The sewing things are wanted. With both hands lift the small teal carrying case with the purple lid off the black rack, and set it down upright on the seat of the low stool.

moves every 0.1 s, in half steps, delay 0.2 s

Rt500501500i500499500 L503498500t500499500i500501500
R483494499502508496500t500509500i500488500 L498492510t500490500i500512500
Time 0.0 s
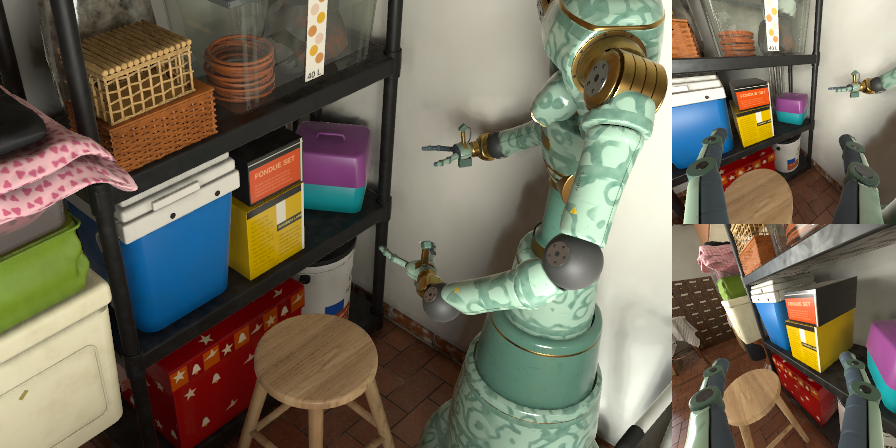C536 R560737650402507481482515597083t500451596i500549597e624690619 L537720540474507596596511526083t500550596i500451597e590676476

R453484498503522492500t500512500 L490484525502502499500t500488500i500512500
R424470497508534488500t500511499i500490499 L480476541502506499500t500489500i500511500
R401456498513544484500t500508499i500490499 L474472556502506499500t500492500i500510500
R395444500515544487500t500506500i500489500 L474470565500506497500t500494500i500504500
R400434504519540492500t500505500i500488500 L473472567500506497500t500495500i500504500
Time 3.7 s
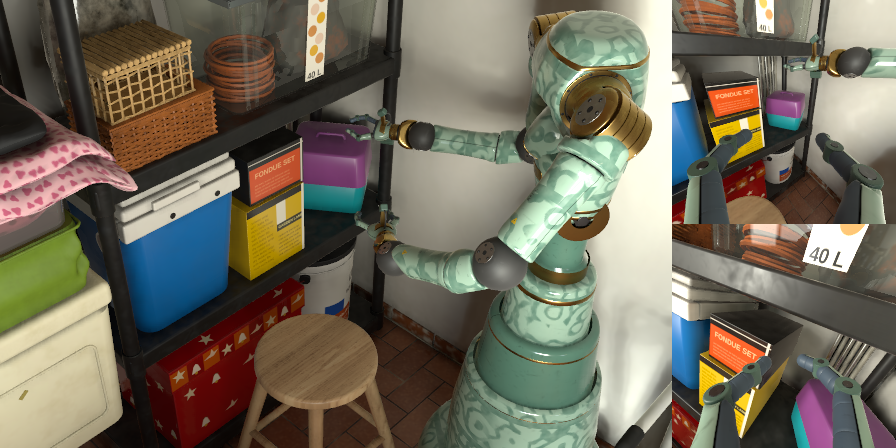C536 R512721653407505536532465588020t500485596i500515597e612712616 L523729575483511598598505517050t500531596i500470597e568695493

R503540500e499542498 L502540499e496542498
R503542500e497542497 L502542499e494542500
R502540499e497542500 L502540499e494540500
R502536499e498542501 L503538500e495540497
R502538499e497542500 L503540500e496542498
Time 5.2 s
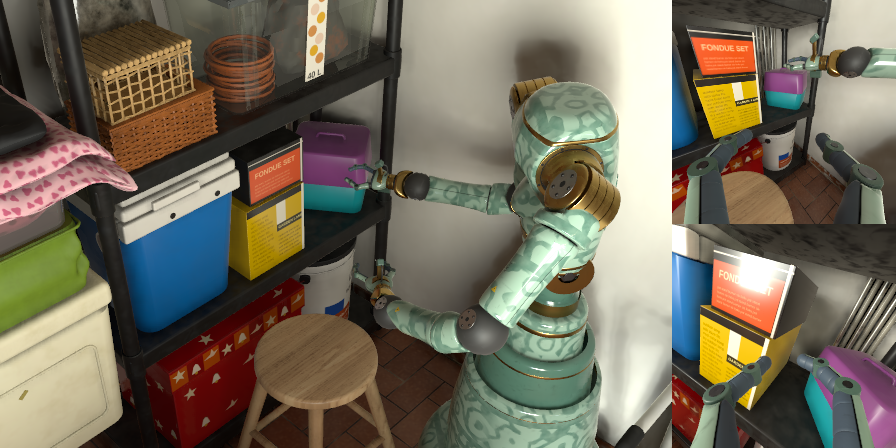C536 R512755652407505536532465588020t500485596i500515597e611746615 L523763575483512598598505517050t500531596i500470597e565728490

R502542499e497542500 L503540500e493542498
R502540499e500542503 L503538500e495542497
R502538499e500542503 L502538499e495542497
R503538500e498542501 L502540499e493542498
R501542502e496542498 L502544499e493542498
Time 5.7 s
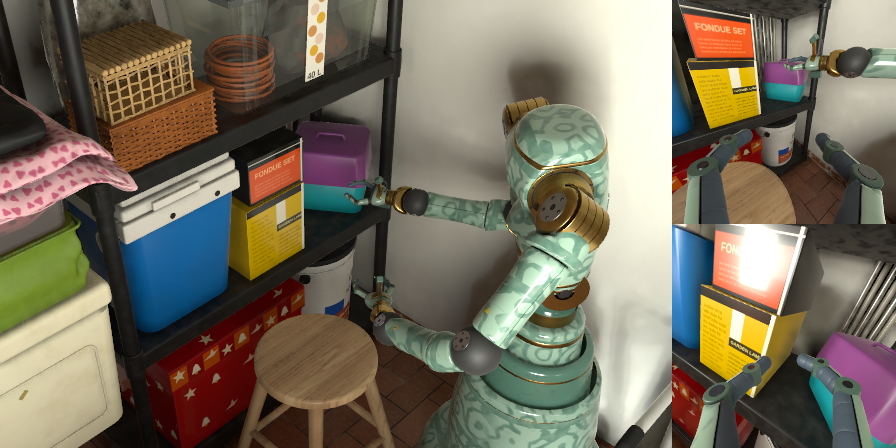C536 R512766652407505536532465588020t500485596i500515597e611757615 L523774575483512598598505517050t500531596i500470597e564740489

R500540500502500499500e496542498 L500540500e493542498
R502540499e497542497 L500538500e493542498
R502540499e497542497 L503538500e493542498
R502540499e497542497 L503540500e493542498
R502538499e497542497 L502540499e493542498
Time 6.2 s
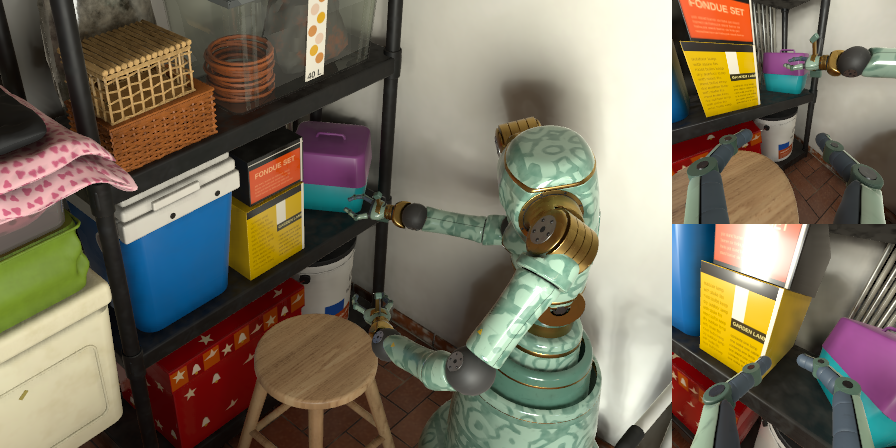C536 R512777652407505536532464588020t500485596i500515597e611768615 L523785575483512598598505517050t500531596i500470597e562751488

R502538499e497542497 L500538500e492540497
R501536502e497542500 L500536500e490540495
R501532502e498542501 L502534499e491540492
R502526499e500538503 L503528500e491536492
R502520499e498528501 L501518502e490526495
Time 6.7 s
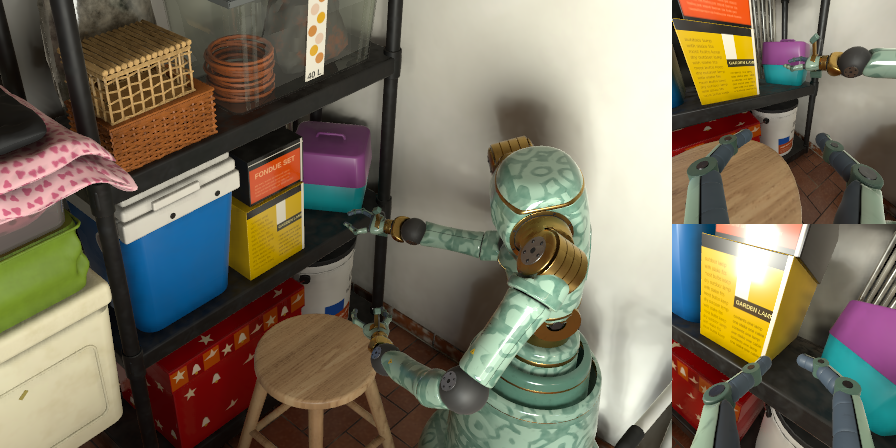C536 R512789652407505536532464588020t500485596i500515597e611779614 L523797575483512598598505517050t500531596i500470597e560762486

R502512499e496518498 L500512500e493514498
R501506502498500501500e496508498 Le496506501
Re496502498
L503500500501500502500
R502500499
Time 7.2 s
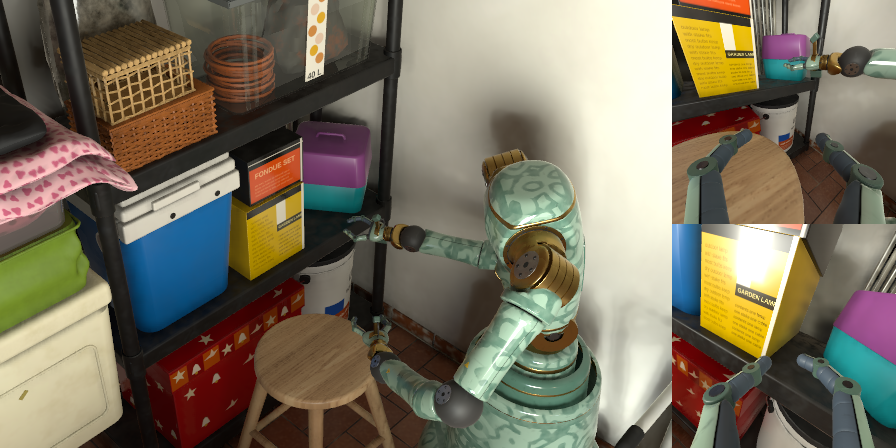C536 R512792653407505536532465588020t500485596i500515597e611784614 L522800575483512598598505517050t500531596i500470597e559766485

hold
hold
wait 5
R500494503502502499500
R496468517502516490500
R492440536502530480500
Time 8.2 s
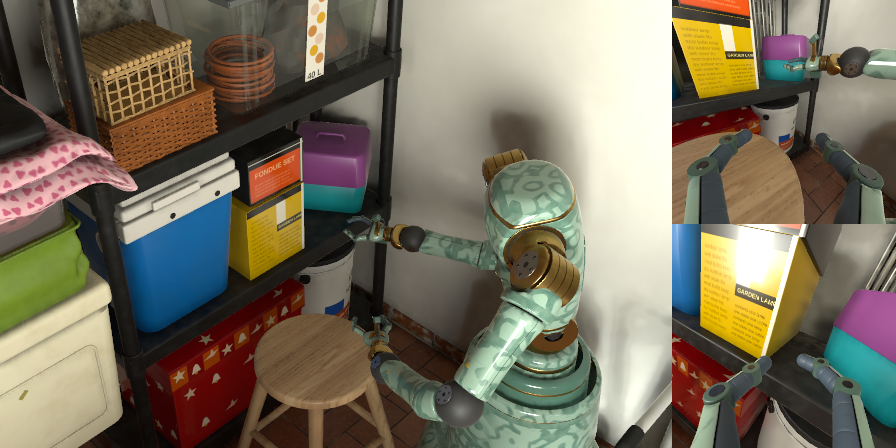C536 R512791653407505536532464588020t500485596i500515597e611784614 L523800575482511598598505517050t500531596i500470597e559766485

R487418556501540473500
R485408571500544469500
R484408580500542466500
R484416582500534466500
R483428585500526469500 L502498499
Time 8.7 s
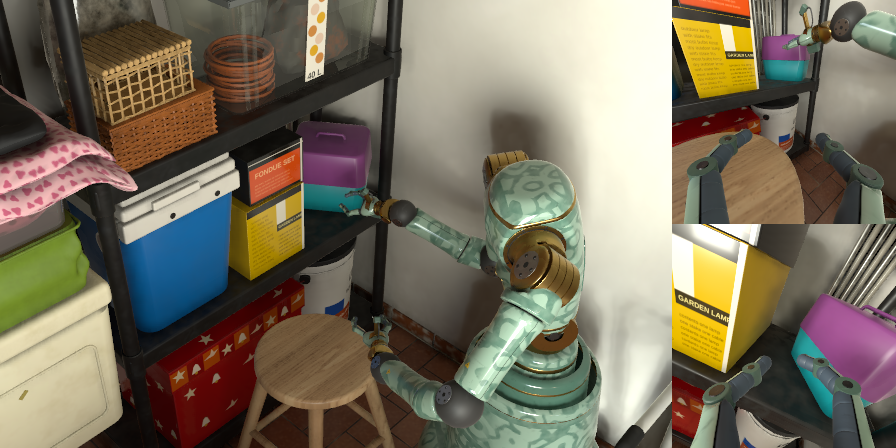C536 R508771669428525565550453573020t500485596i500515597e592785616 L523800575482511598598505517050t500531596i500470597e559766485

R483440588499520472500
R483454591500514476500
R483466594503506479500
R480480599507494478500
R479490605509482477500
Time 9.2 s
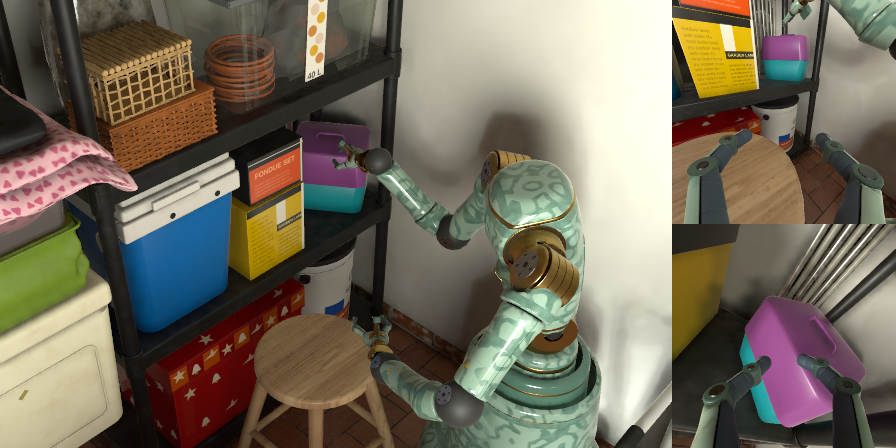C536 R504757693448540575548440565020t500485596i500515597e572774634 L523800575482511598598505517050t500531596i500470597e559766485

R479496608508468469500
R481498603504460465500
R485504578494474471500
R489510546483494480500
R493518522480506486500
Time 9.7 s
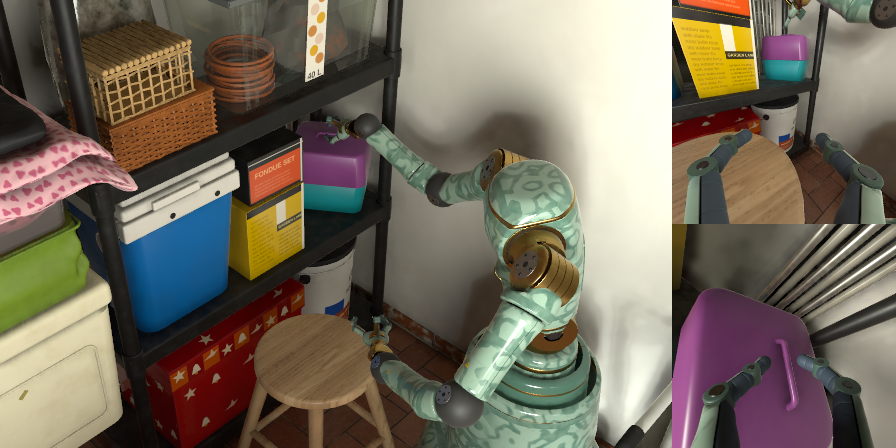C536 R498756718442550565516429569020t500485596i500515597e568753653 L523800575482511598598505517050t500531596i500470597e559766485

R495524512481512487500
R495522507487510490500
R497516503490506495500
R500514500493504495500
R502510499495504497500
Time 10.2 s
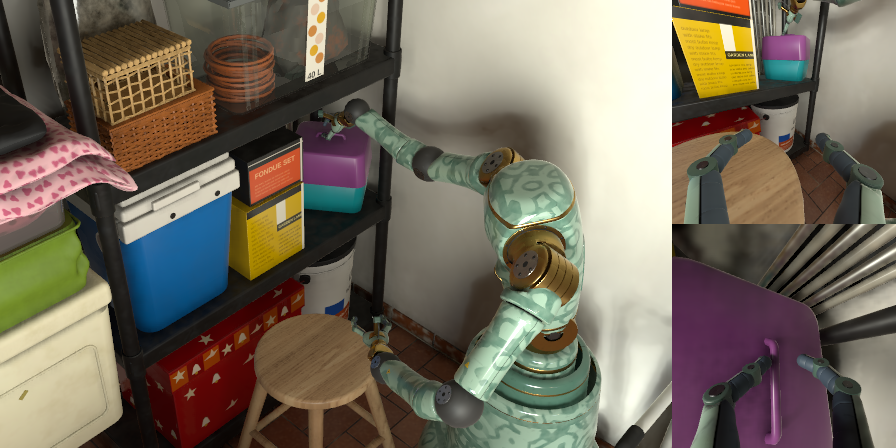C536 R496762723453566559512439578020t500485596i500515597e560743654 L523800575482511598598505517050t500531596i500470597e559766485

hold
R502504499t500497501
Rt500496501
Rt500495502
Rt500496502i500495500
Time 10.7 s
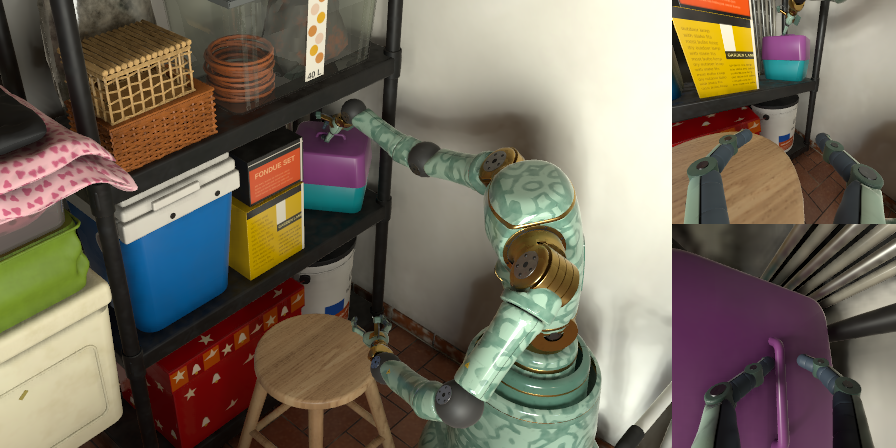C536 R495764724455568557512441580017t500488595i500515597e558741654 L523800575482511598598505517050t500531596i500470597e559766485

R503510497t500497502
R502520499t500497501i500495500
R503518500i500495500
Ri500495500
Ri500494500
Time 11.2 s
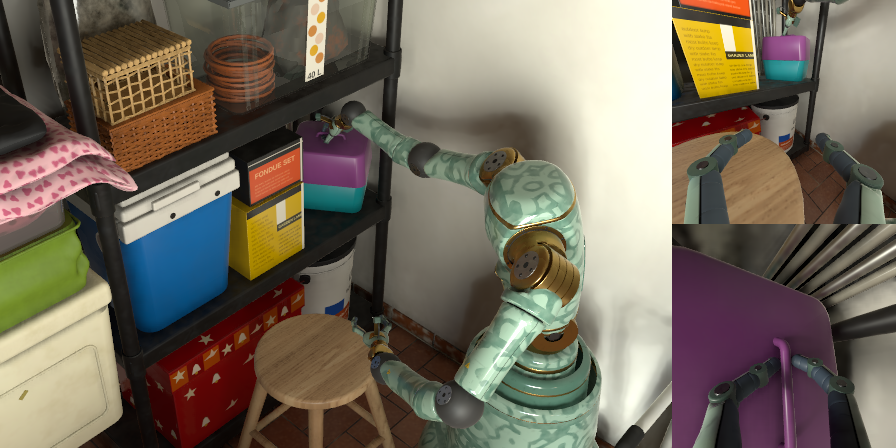C536 R495765723454568558513441580005t500493593i500510597e558742653 L523800575482511598598505517050t500531596i500470597e559766485

Rt500498503i500492497
Rt500504499i500483490
R504510499499498498500t500510496i500475482
R507508489494492500500i500474482
R507506478489486499500t500509497i500473481 L501498502
R510504465483480496500t500506498 L502496511499500498500
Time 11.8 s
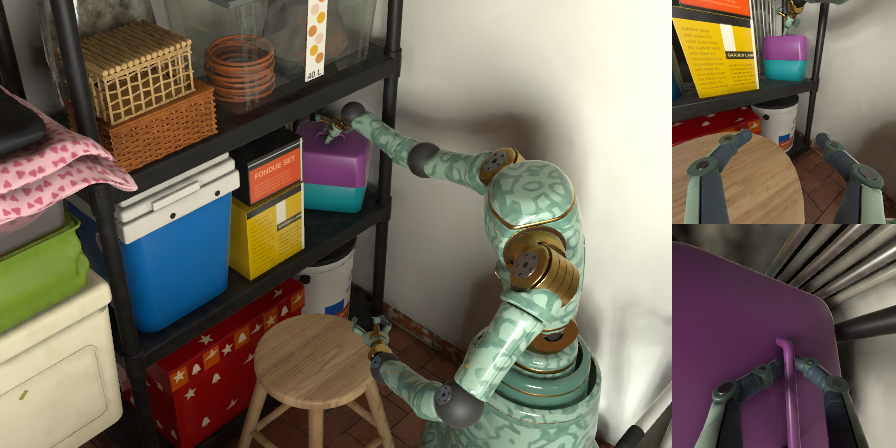C536 R496766722453570554510443582000t500498591i500508597e559743654 L523800575483511598598505517050t500531596i500470597e559766485

R511502454481472493500 L502496524
R515498440488462492500i500472480 L503494537496500498500
R518494429495454491500 L502494546494498500500
R523496425501450492500 L501492554493498498500
R526496425503450492500t500507497i500475482 L503492558495498497500
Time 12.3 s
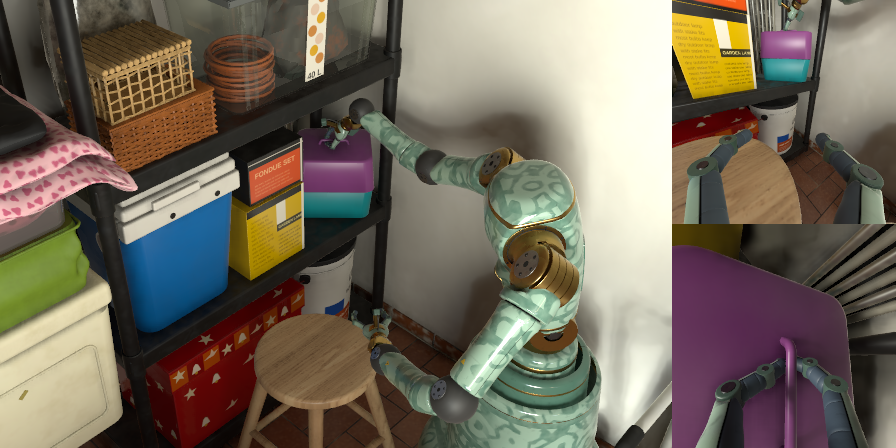C536 R499766708445578530479453586000t500497592i500506596e566750654 L523799584482515597598504518050t500531596i500470597e557767490

R531496426503448492500 L504490560495500497500
R534498429505446490500t500505498i500478485e545522504 L502490561495500497500
R538498433506444492500t500507497i500476483 L502492561493498498500
R540498436506446492500t500508497i500475482 L504492560493498498500
R542498438506446495500 L504492560493500498500
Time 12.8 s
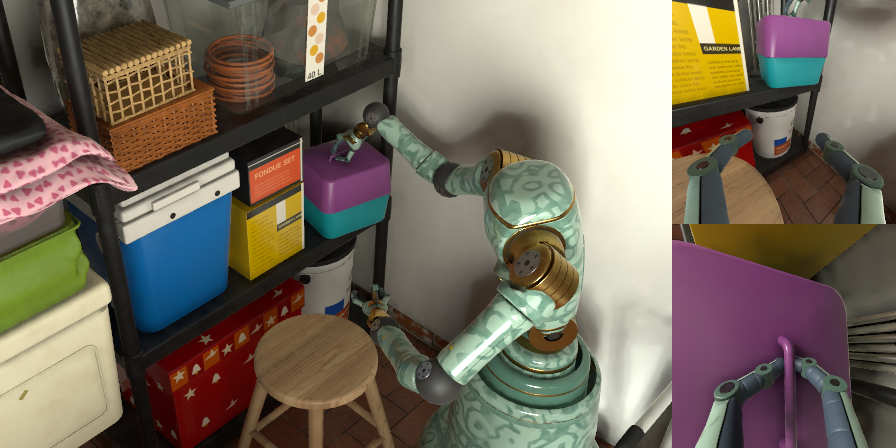C536 R506766691442581508442452566000t500497592i500506596e577757654 L523798599482520596598503518050t500531596i500470597e551767502

R540498439506446495500t500506497i500477484 L502490561495500497500
R537498439509446495500t500508497i500475482 L502490561495498497500
R532498439510446497500 L502492561493498498500
R523498435509446498500t500506497i500477484 L503492556493500498500
R517498433509446498500t500508496i500475482e521492509 L502492551495500497500
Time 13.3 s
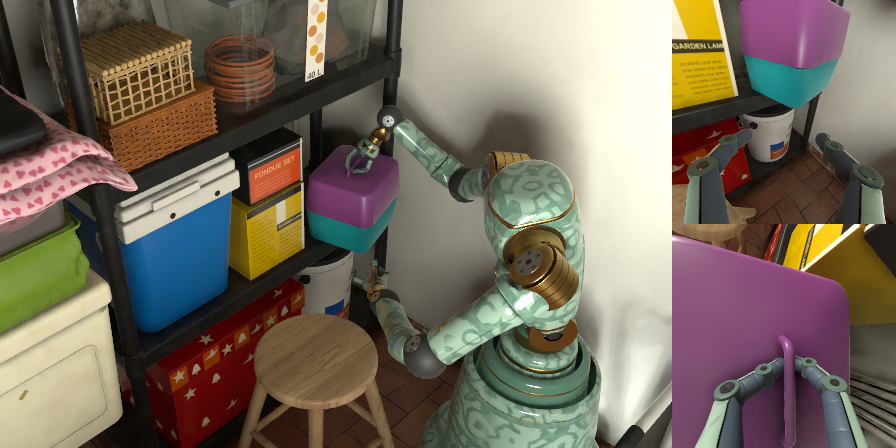C536 R516766673449584484415452522000t500497592i500506596e586761654 L523796618481527594598501519050t500531596i500470597e547765517

R512496437509452498500e518486511 L502494543
R509496445507460499500e513484512 L502494533496498498500
R505496456506468500500e510482515 L503496521
R504496468504478502500e505486512 L503496516
R503496482503488500500 L502496509
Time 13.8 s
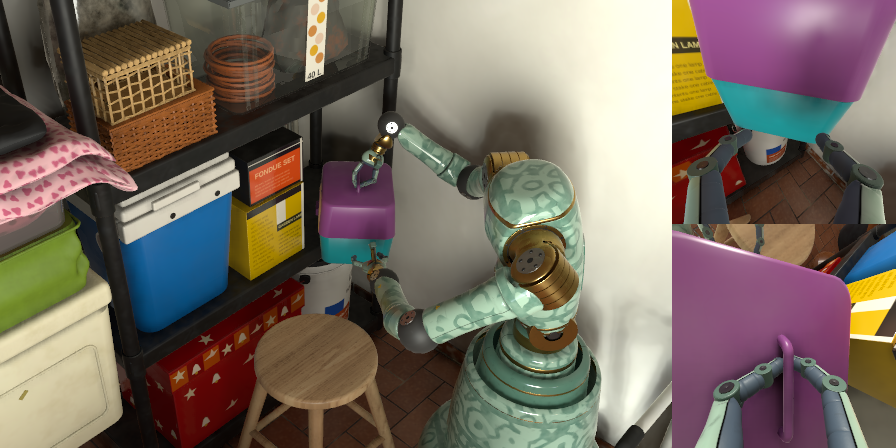C536 R518766659458586472413453486000t500496592i500506596e591758656 L523795627481531593598500520050t500531596i500470597e545762528

hold
hold
hold
L492500518500508500500
R502496499 L482500534500516500500
L483494530500512500500
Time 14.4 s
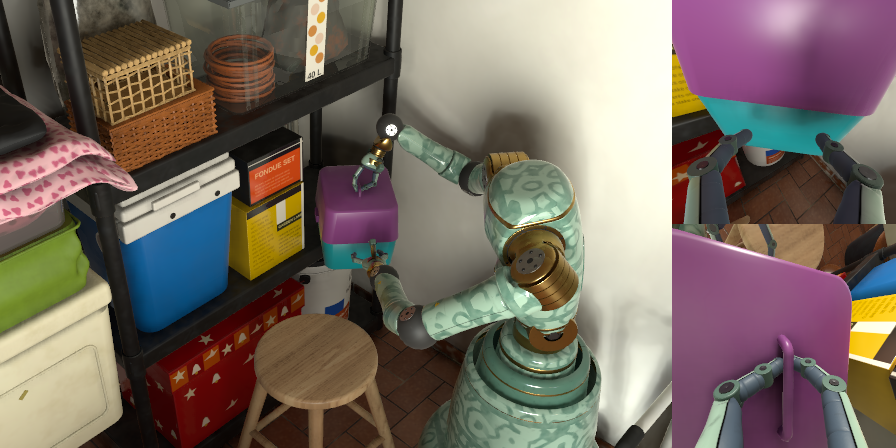C536 R519766657459587471413453482000t500496592i500506596e591757657 L523795629482531593598500519050t500531596i500470597e544760532

Rt500507497i500479486 L492492518
Rt500502500i500486492 L498488510500502500500
R503494497t500504499i500484490 L501484507
R503486495t500506498i500481488 L503478500
R505480488t500507497i500478485 L506474495
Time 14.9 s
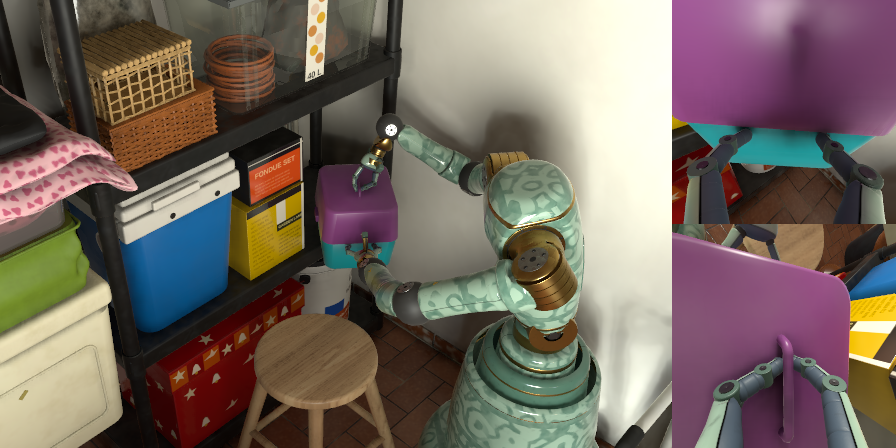C536 R518766657459587471413453483000t500496592i500506597e591757657 L520793635489531594599500511050t500531596i500470597e542754539

R507480481t500508496i500476483 L508474485
R509482471t500509496i500475482 L510478475
R513484454500498500500e510492505 L515480459500498500500
R518486435500494500500e515490505 L520482441500494500500
R516490408498492501500e506500500 L521486414501492502500
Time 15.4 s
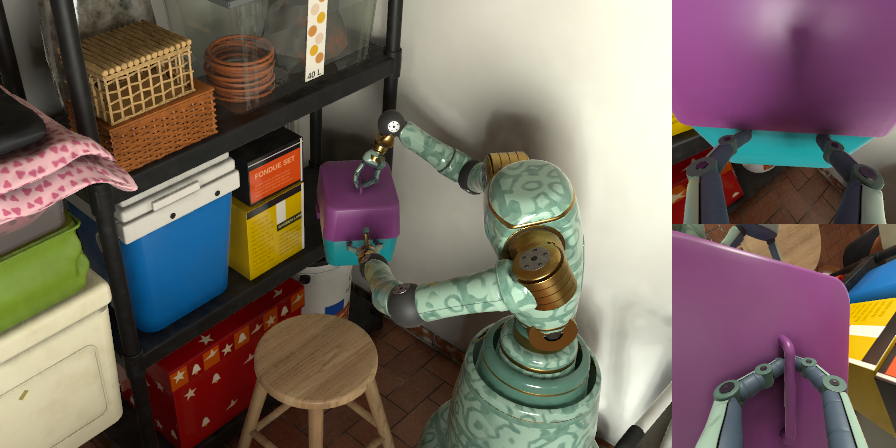C536 R520761652459587471414453482000t500497592i500506597e592756658 L522789629489532594599500512050t500531596i500470596e539753531

R509496387498490501500e489506496 L517490394501492502500
R495502380500490500500e468502496 L505496385502490499500i500500501
R484506382500488500500e448498495 L493502387502488499500
R473512386499488498500e431502488 L480506391501488502500
R466514390499490498500e421514473 L473508394501490502500
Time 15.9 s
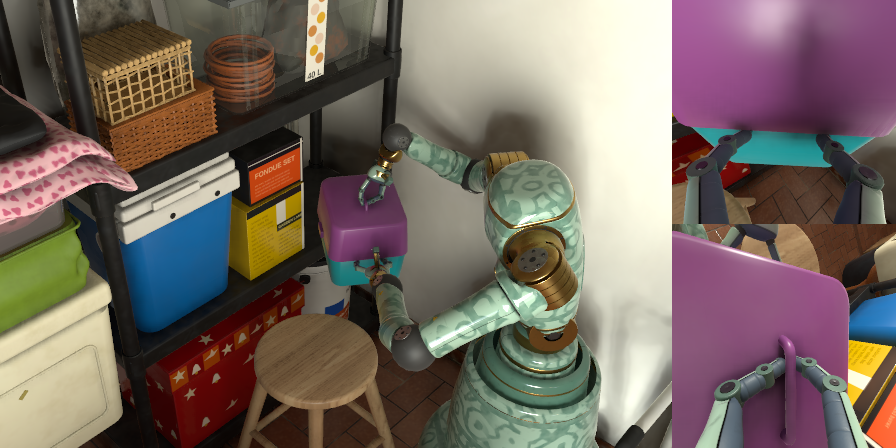C536 R520760627461586468415453476000t500497592i500506597e587756658 L524788605482532593598500520050t500531596i500470597e543758502

R460516392500490500500e413524454 L467512397501492502500t500499500
R455520391500490500500e413532438 L461514399500492500500
R452522391500492500500 L457518397500492500500
R452524391500492500500 L456520396503492500500t500497500i500505500
R453528393500492500500 L455524399501492502500t500492500i500512499
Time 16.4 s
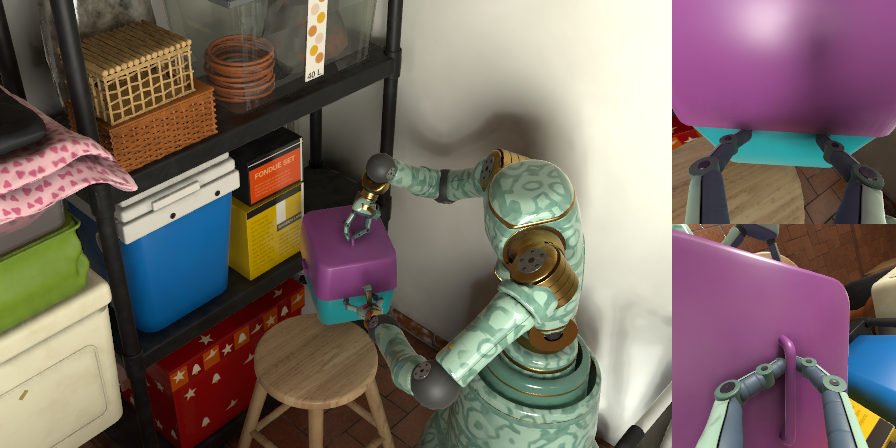C536 R509766596465587464417453468000t500497592i500506597e566761645 L514793575473532591596500529050t500531596i500469597e550754482

R454532400501494502500 L458526407t500489499i500516498
R464530421 L466526426500498500500t500492499i500511498
R477528443500498500500 L474524448t500497500i500502500
R486526462 L483520467t500501500i500495500
R491526474 L487520479t500502500i500493501
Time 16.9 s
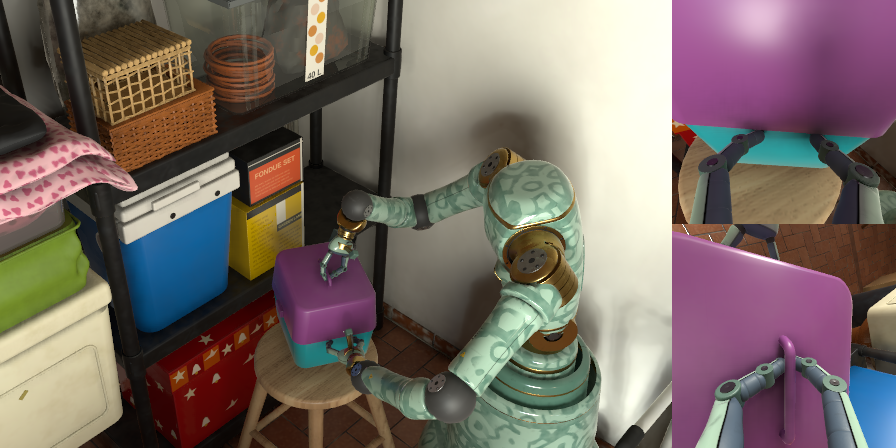C536 R498773575466587464419453465000t500497592i500506597e553765628 L505800554470532590595500532032t500525596i500482596e553751476

R494524481 L491518487t500502500
R497520487 L495514491i500494501e505518509
R498516491 L498510494t500502501e505516506
R500512494 L499508493500498500500i500495500e501508504
R500512494 L504504486t500501500i500496500
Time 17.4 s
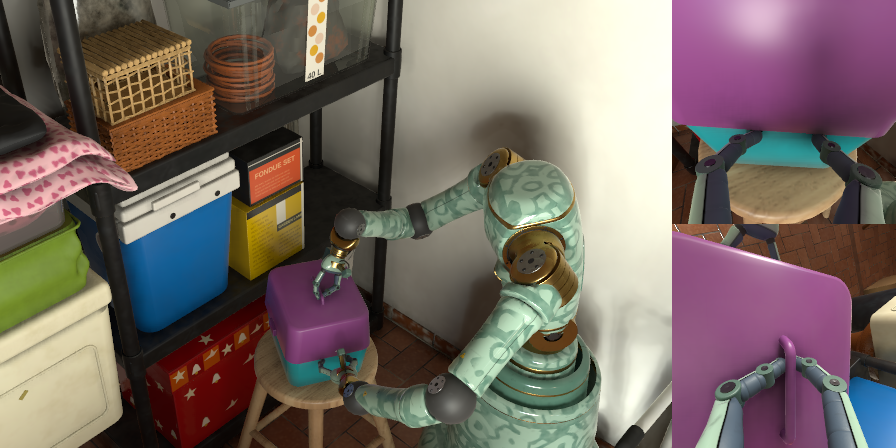C536 R496778570466586463419453465000t500498592i500506597e553767624 L502806548470531590595500532040t500528596i500477597e554754477

L507500481
L505498488
Lt500502500i500497500
hold
Lt500501500
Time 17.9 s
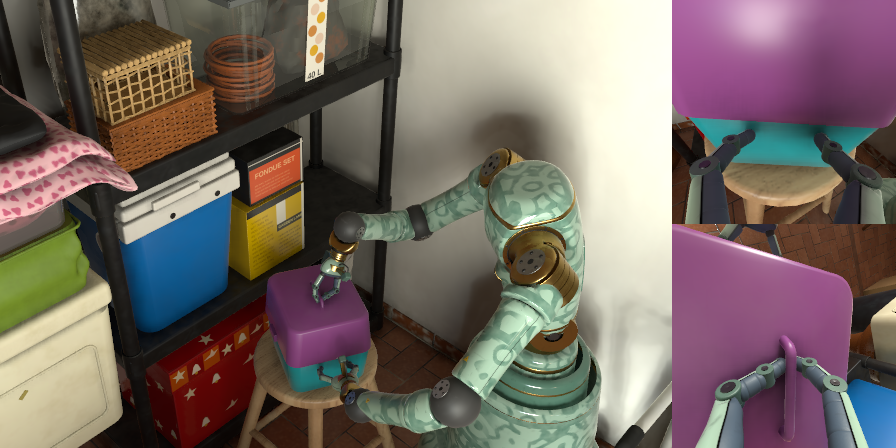C536 R496779569466586463419453464000t500498592i500506596e553767624 L503807545469531590595500533048t500530596i500471597e555754476

Rt500505498i500480488 L502498499
R500504500502500490500t500502499i500492497 L502498496
R500502500507500481500t500499500i500501500 L503498492
R500502500510500475500t500497500i500503500 L505498488
R499502498509500474500t500495501i500504500 L508498485
R499500498508500472500t500478504i500519500 L510498484
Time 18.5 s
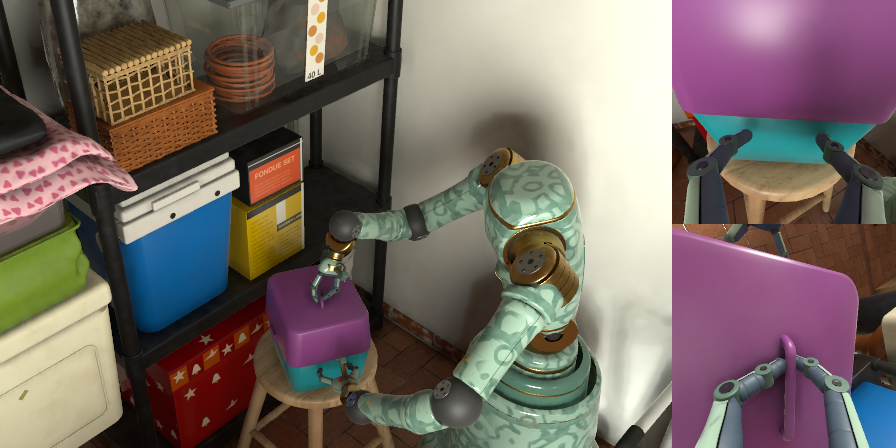C536 R496779569478592467414466463002t500496591i500509596e550765622 L504807543469531590594500533049t500530596i500470597e556753475

R499500498509500474500t500471505i500523500 L507498484
R500500500507500484500t500468504i500518500 L505498490
Rt500468502i500506500
Rt500469500i500499500
Rt500471499
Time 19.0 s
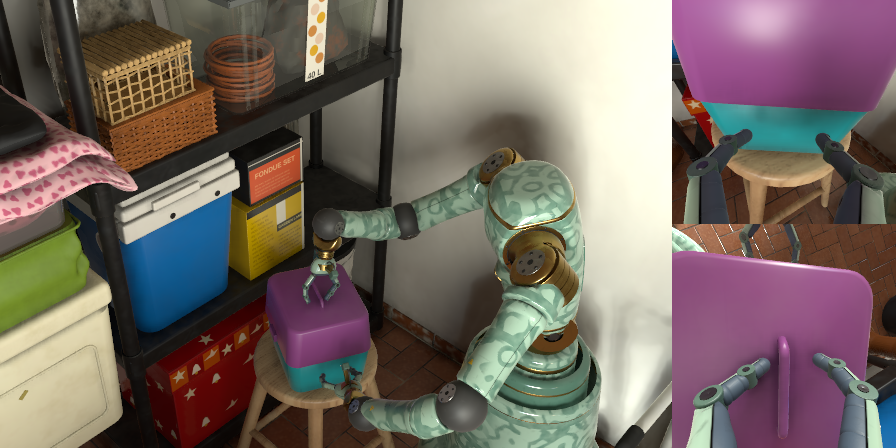C536 R495778568491595471410480461040t500478593i500529597e544761617 L505806540469531590594500533049t500530596i500470597e558752473

Rt500473499
Rt500475499 L500498500
R505506503t500476499 L505496496
R505496503 L511492488
R508480503500500500500t500483498e493486511 L516486479
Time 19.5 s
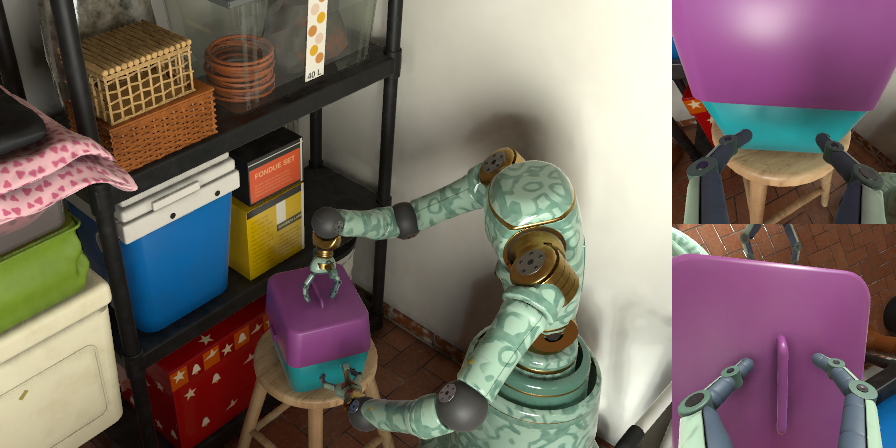C536 R495777568492596472410481461053t500463595i500527597e544761617 L505806539469531590594500533049t500530596i500470597e558752472

R510464505t500495499e488472520 L522480471
R512448514497500505500t500517503e490466535 L528478465
R515438527491502511500t500521503e497464552 L530480464
R521436546484504519500t500518502e516474571 L527482467
R525440563480504525500t500509500e539490580 L524482469
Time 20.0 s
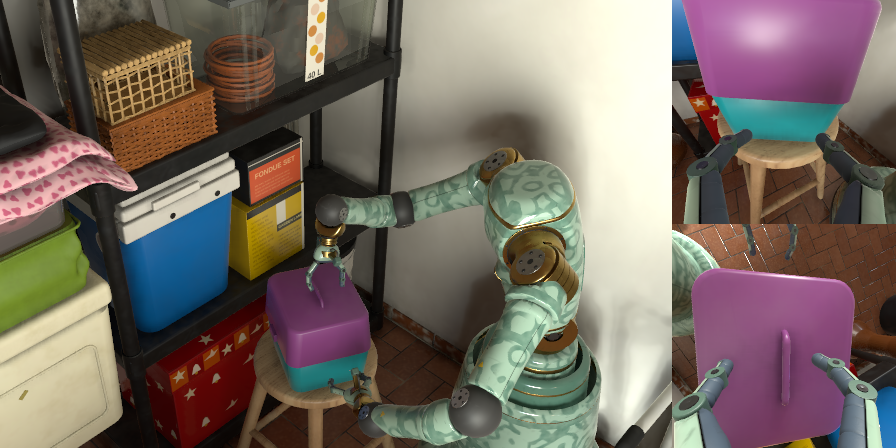C536 R497767571488594469410477462052t500464596i500527597e542754625 L511802532469531590594500533049t500531596i500470597e564747465

R524452569478504529500t500504500 L519484476
R522466563480504525500 L516488481
R515480545484502519500 L511494488
R507492520 L505496493
L502498499
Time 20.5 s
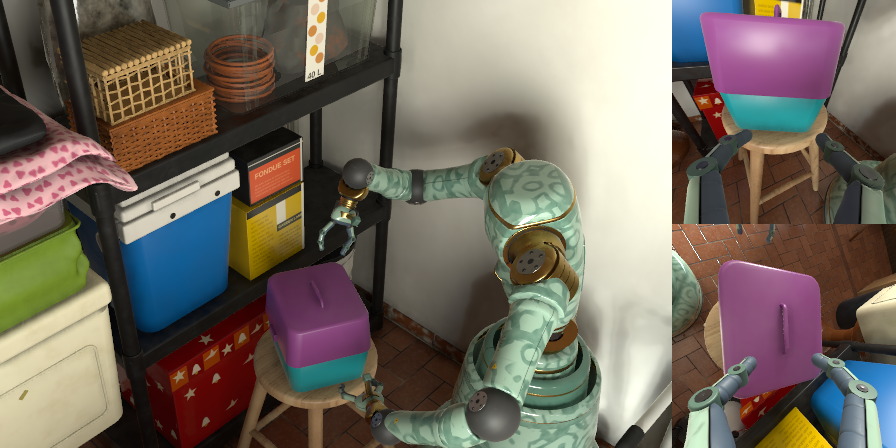C536 R502756586467583454417452472043t500473597i500527597e555753643 L515799526469531590594500533049t500531596i500470597e568744461

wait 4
L501498502
hold
hold
L501500502
hold
hold
hold
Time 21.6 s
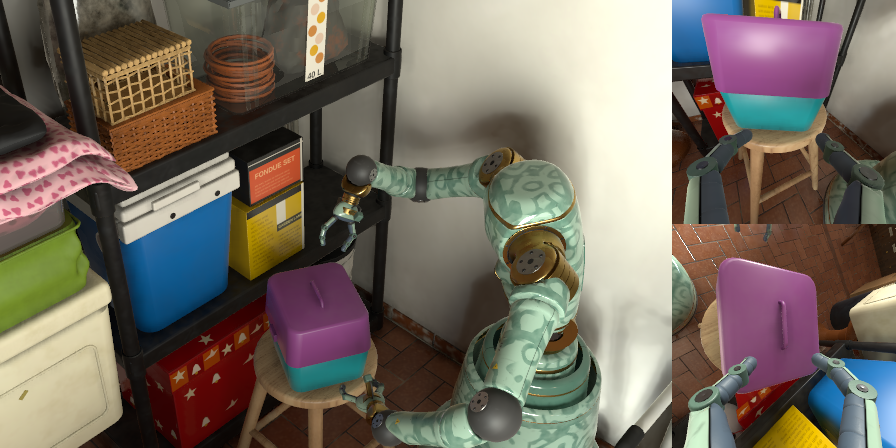C536 R502756587467582454418451472043t500473597i500527597e555754644 L515799526469531590594500533049t500531596i500470597e568744461

hold
hold
hold
hold
hold
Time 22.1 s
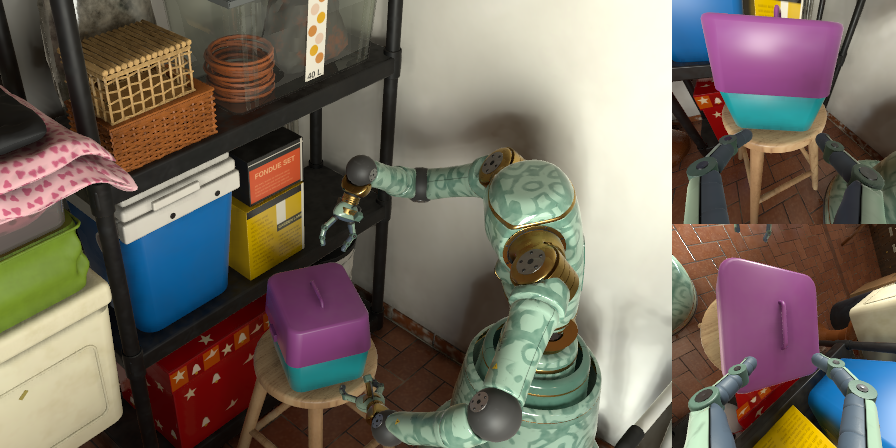C536 R502756587467582454418451472043t500473597i500527597e555754644 L515799526469531590594500533049t500531596i500470597e568744461

hold
hold
hold
hold
hold
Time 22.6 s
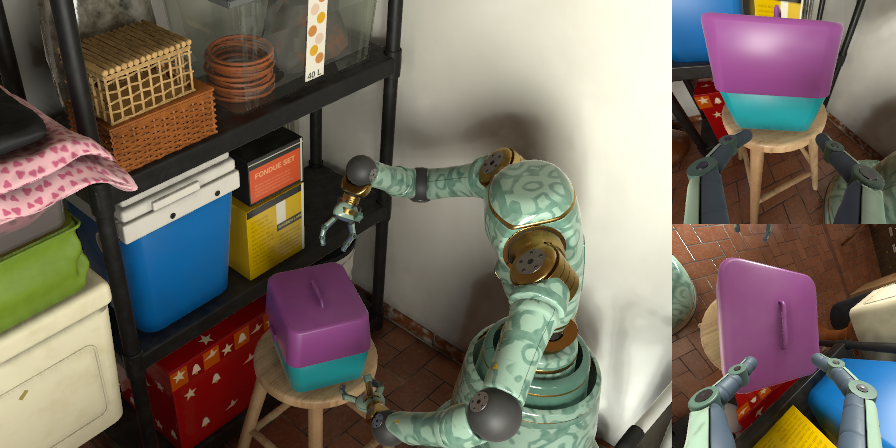C536 R502756587467582454418451472043t500473597i500527597e555754644 L515799526469531590594500533049t500531596i500470597e568744461

done
